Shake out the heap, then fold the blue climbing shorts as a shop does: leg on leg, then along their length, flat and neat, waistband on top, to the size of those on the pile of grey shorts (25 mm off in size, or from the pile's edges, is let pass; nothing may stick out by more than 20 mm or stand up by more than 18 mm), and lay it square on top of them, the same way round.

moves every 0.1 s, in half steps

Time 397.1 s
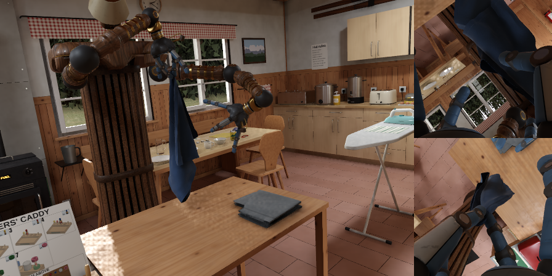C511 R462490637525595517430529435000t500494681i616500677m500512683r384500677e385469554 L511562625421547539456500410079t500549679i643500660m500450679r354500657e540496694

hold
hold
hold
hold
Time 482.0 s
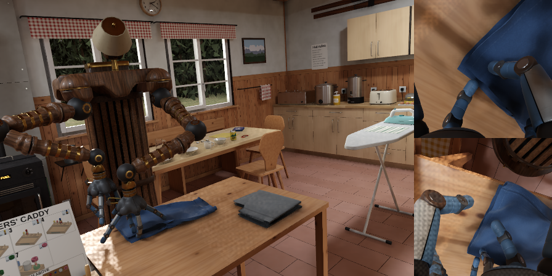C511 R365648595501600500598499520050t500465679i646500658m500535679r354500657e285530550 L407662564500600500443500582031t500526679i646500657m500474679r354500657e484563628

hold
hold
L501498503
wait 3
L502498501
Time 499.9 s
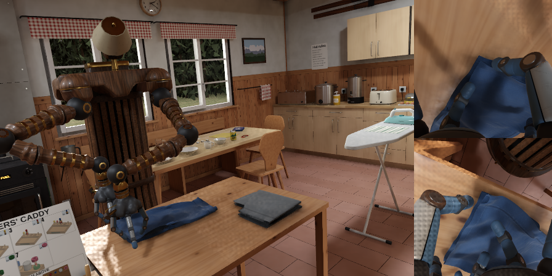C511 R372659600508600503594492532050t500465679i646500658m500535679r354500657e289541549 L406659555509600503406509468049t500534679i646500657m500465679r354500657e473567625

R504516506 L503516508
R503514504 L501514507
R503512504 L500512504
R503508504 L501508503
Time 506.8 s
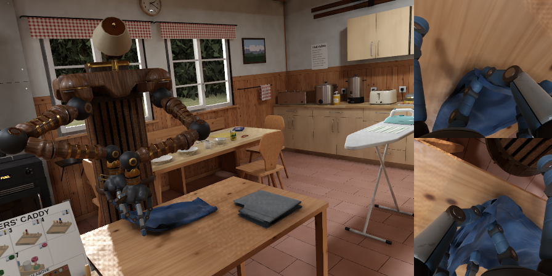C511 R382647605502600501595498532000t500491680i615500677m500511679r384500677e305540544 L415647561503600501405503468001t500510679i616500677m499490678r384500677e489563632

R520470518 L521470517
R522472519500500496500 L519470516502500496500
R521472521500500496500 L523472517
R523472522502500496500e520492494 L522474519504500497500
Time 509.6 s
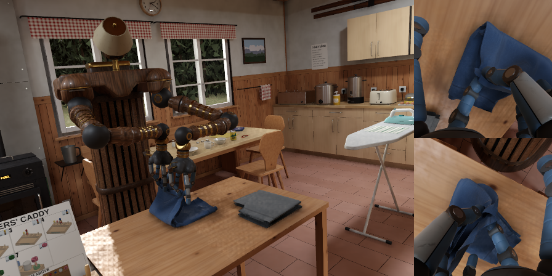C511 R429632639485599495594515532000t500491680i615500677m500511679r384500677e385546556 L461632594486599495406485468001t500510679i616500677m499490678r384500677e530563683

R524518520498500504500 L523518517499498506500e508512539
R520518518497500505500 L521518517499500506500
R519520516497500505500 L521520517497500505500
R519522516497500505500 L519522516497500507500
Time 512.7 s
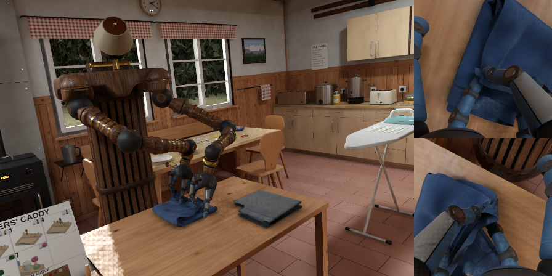C511 R445656651464593489588537530000t500491680i615500677m500510678r384500677e409559581 L477656605465593488412463470001t500510679i616500677m499490678r384500677e528578714

R497502501 L500500500
R500506500 L500504500
R500508500 L500504500
R499508502 L502504501
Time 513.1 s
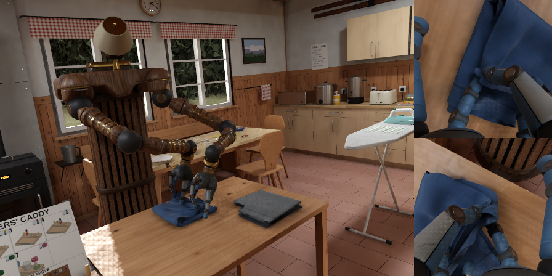C511 R446657651464593489588537530000t500491680i615500677m500510678r384500677e409560581 L478657605464593489412463470001t500510679i616500677m499490678r384500677e528579714

R499508502 L502504501
R500508500 L500504500
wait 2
R497498501
hold
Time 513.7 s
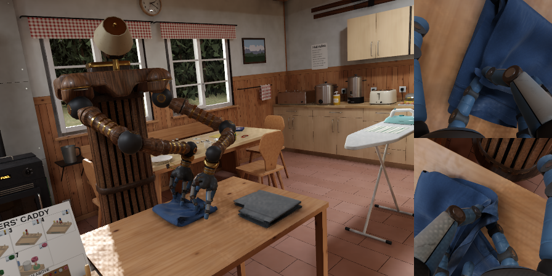C511 R446659651464593489588537530000t500491680i615500677m500510678r384500677e410561582 L478658605464593489412463470001t500510679i616500677m499490678r384500677e528579714

Rt500534474m500458463 Lt500468476m501541464
Rt500524482i508500496m500469475r492500497 Lt500478483i508500496m501530475r492500496
Rt500502493i517500491m500493492r480500489 Lt500498494i520500489m501506492r483500491
Rt500485500i526500484m500512500r477500486 Lt500512499i522500487m501487500r477500487
Rt500484500i518500489m500516502r481500488 Lt500515501i521500486m501484502r478500485
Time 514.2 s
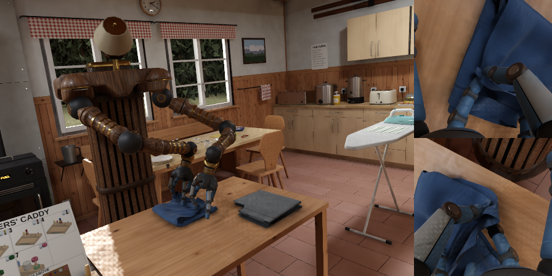C511 R446659651464593489588537530004t500487677i630500669m500510675r368500669e410561582 L478658605464593488412463470004t500513677i631500669m499489675r370500670e528579714

Rt500484501i515500489m500518503r486500489 Lt500515502i514500489m502482504r485500489
Rt500494500i508500493m500510502 Lt500507502m501490503r491500492
Rt500499500m500502501 Lt500501500m500498501
Rt500502500 Lt500498500i502500498r498500498
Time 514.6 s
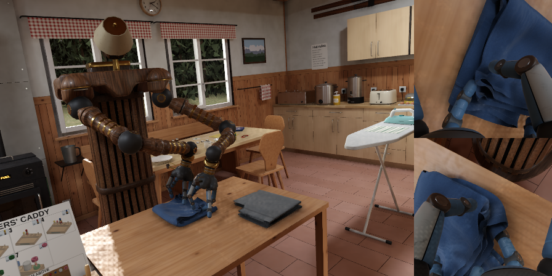C511 R446659651464593489588537530034t500473679i645500659m500527679r355500658e410561582 L478658605464593488412463470034t500527679i645500658m500473679r355500658e528579714

Rm500498500r499500499
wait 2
R499500502m500501499 L499498502t500501500
R507498508t500494501m500506500 L506498505t500506500m500494500
R516498512t500488500m500512500 L516496508t500512500m500488500
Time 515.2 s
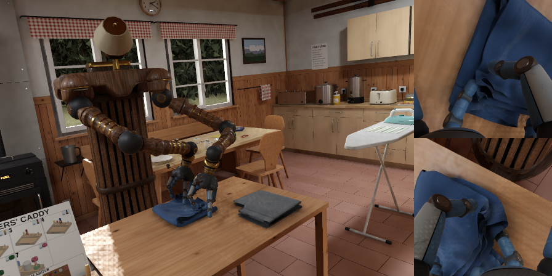C511 R447659652464593489588537530033t500474679i646500657m500526679r354500657e410561583 L479658606465593489412463470033t500527679i646500657m500474679r354500657e528579715

R519498516t500486500m500513500 L520494509t500513500m500486500e507490508
R517496515t500491500m500510500 L516492508e507490508
R515494511 L513492506e506492507
R511494510 L511490505
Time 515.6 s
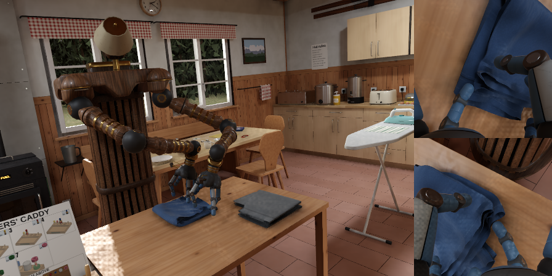C511 R451658655464593488588538530058t500461679i646500657m500539679r354500657e413561586 L483656607464593488412463470058t500539679i646500657m500461679r354500657e529577717

R507490508500500496500e507488503 L509484504500500496500
R506482507502500492500 L505480503502500492500
R505474504502500490500 L504474502502500490500
R503468504502500490500 L504470502502500490500
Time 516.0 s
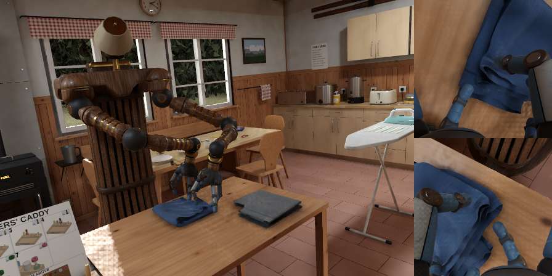C511 R453655656469594489589533530059t500460679i646500657m500540679r354500657e414559585 L486653608469594489411467469059t500539679i646500657m500460679r354500657e531574716

R503462504502500490500 L503466504503500493500
R502462505502500492500 L502466501503500493500
R500466504503500493500 L500470500502502490500
R497470501503500493500e492484483 L498474499502502490500
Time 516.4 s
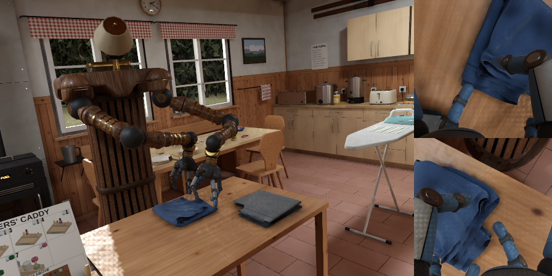C511 R455647657475596491591526531059t500460679i646500657m500540679r354500657e412555582 L487646608475596491409474469059t500539679i646500657m500460679r354500657e533569714

R493474497502500492500e490482480 L494476495503500493500
R486478491502500492500e483484474 L489480490503500493500
R478480485503500493500 L484482483502500492500
R471480477503500493500 L475482477502500492500e503484457
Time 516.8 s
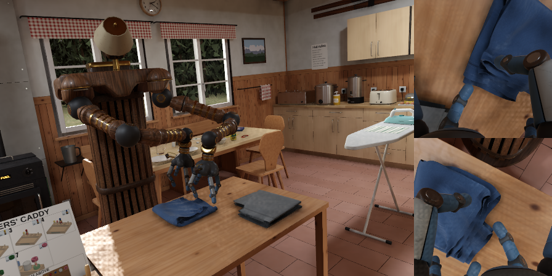C511 R453642655481598493593520531059t500460679i646500657m500540679r354500657e408552576 L485642606481598493407480469059t500539679i646500657m500460679r354500657e534565709

R465480472503500493500 L466482473503500493500e499486446
R458482467503500495500 L462482469503500493500e495488440
R455484465501500494500 L461484466502500492500e492490438
R451486463501500494500 L459486465502500492500e490490438
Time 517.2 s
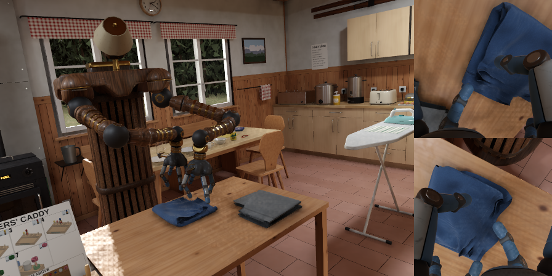C511 R444638648487599495594514531059t500460679i646500657m500540679r354500657e398549566 L478638599486599495406486468059t500539679i646500657m500460679r354500657e533562696

R449488463503500495500 L456488466503500495500e485492433
R449490463503500495500 L455490465503500495500e483494434
R453492464503500493500 L456492466502500492500
R455494465503500495500 L457494469502500492500
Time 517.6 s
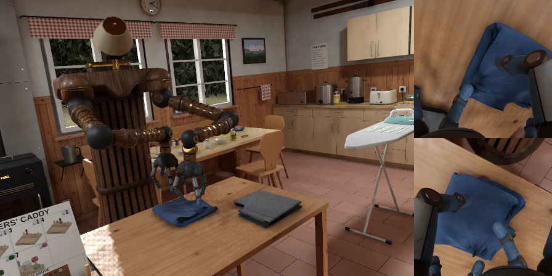C511 R434636640492600497594508532059t500460679i646500657m500540679r354500657e384548556 L469636591491600497406491468059t500539679i646500657m500460679r354500657e530560682

R457498469500500496500 L459498470501500494500
R459500470500500496500 L461500470
R459502470 L462500473499500497500e478498452
R458502471501500498500e445490476 L462502473502500496500e477494449
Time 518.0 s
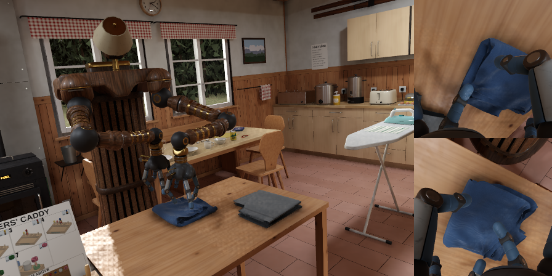C511 R425636633495600498595505532059t500460679i646500657m500540679r354500657e371547550 L461636585495600498406495468059t500539679i646500657m500460679r354500657e525560671

R458504471501500498500e442488477 L461504470e474500452
R459506470501500498500e440490478 L459506470499500497500e470504455
R459508470501500498500 L458508471499500497500e470504455
R456510471501500498500 L460508472499500497500
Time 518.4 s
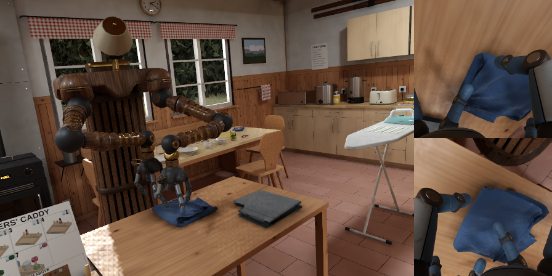C511 R416638626497600499595503532059t500460679i646500657m500540679r354500657e359545545 L453638578497600499405497467059t500539679i646500657m500460679r354500657e519560660

R458510471501500498500 L460510472500502496500
R458512471501500498500 L458512471
R457516469500500496500 L456514471501500498500e461504455
R460516472 L460514472e462502458
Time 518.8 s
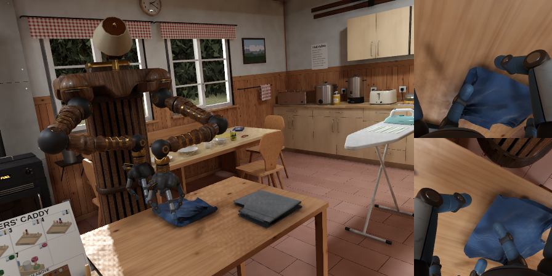C511 R407641619500600499595500532059t500460679i646500657m500540679r354500657e343544542 L444641571499600500405499468059t500539679i646500657m500460679r354500657e511561650

R474508485 L476508484499500497500
R493502497
L503498504
hold
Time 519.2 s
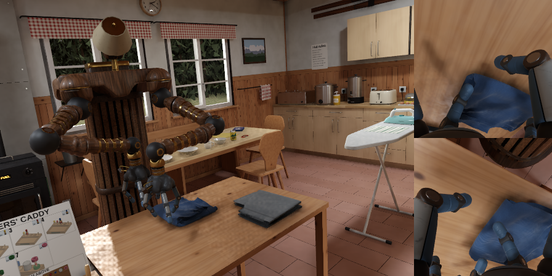C511 R404642616500600499595500532059t500460679i646500657m500540679r354500657e339544542 L441642569500600500405500468059t500539679i646500657m500460679r354500657e508561647

hold
hold
R511506510501500498500t500506500m500495500 L504506515501500498500t500495500m500505500
R522514519502502496500 L511514527
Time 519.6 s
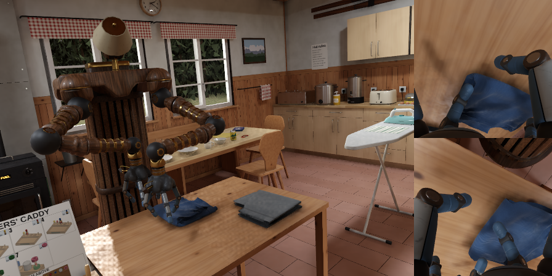C511 R405643617501600500595499532058t500461679i646500657m500539679r354500657e339545542 L441643570501600500405501468058t500539679i646500657m500461679r354500657e509562648

R526518524502502496500m500495500 L516516532502502496500t500495500m500505500
R526518524502502496500t500503499i500500501m500496499e523520507 L516516532500502496500t500497499i499500501m500506498r501500501
R525516521503502495500t500509496i496500504m500488495r504500504 L515516529500502496500t500490496i496500504m500516494r506500505
R522516519t500501500i500500501m500499500r499500500 L513516528502502496500t500497499i500500501m500505498r501500501
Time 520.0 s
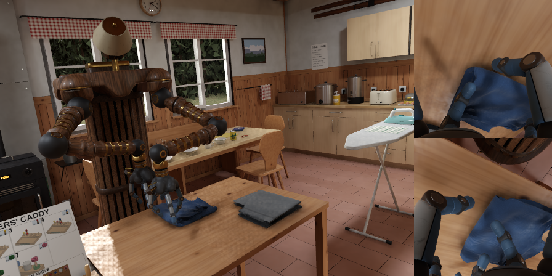C511 R411647622504600501595496530044t500468678i646500658m500532678r355500658e345550544 L445647576503600500405503469043t500532678i645500658m500469677r355500658e512564653

R518516518500500496500t500498501 L509516524503502495500t500493497i495500504m500509496r505500504
R516516517501502494500r499500499 L509516522503500495500t500505502i502500498m500492503r497500497e503500504
R514516513503502495500 L508516520502500496500e503500504
R513516510503502495500r498500498 L506516516502502496500i503500497r496500497
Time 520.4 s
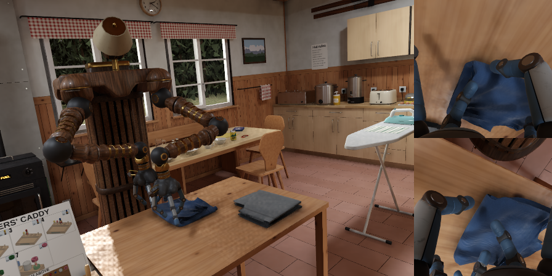C511 R415651625507600502595493529047t500467679i644500659m500533679r356500660e347555546 L447651581507600502405507470041t500531677i641500662m500470677r356500659e513564654

R510516511i502500498 L504516515502502496500i503500497
R507516508500500496500 L503516512502502496500t500501501i503500497m500499501
R505518504500500496500 L502516510i503500497
R503518504 L501516507501500498500i503500497
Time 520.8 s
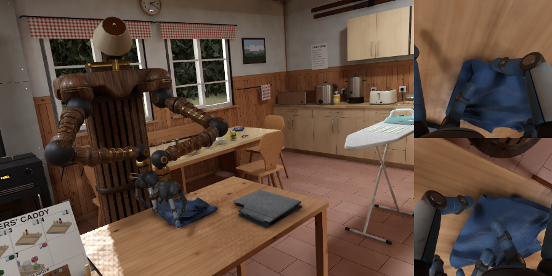C511 R417655626510599503595490529047t500467679i644500659m500533679r356500659e347559547 L448655583509600503405509471047t500534679i639500663m500467679r354500657e513566655

R502518505 L501518507
R504518506 L501518507
R503516504 L502516505
R503516504 L502516505e499502502
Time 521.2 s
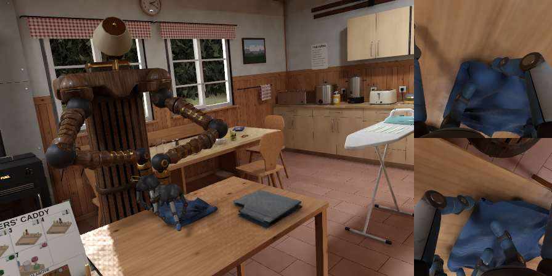C511 R418659627510599503595490529047t500467679i644500659m500533679r356500659e347561548 L448659584510599503405510471047t500534679i637500665m500467679r354500657e512568656

R501514503 L500514504
R499512502 L501510503
R499508502 L498510504
R499506502 L498508504
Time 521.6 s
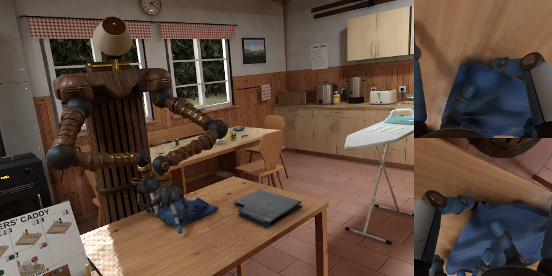C511 R418662627510599503595489529047t500467679i644500659m500533679r356500659e347563549 L449662585510599503405510471047t500534679i637500665m500467679r354500657e512569656

R499506502 L499506502
R499508502 L499506502
R499506502 L499506502
R499504502 L499504502
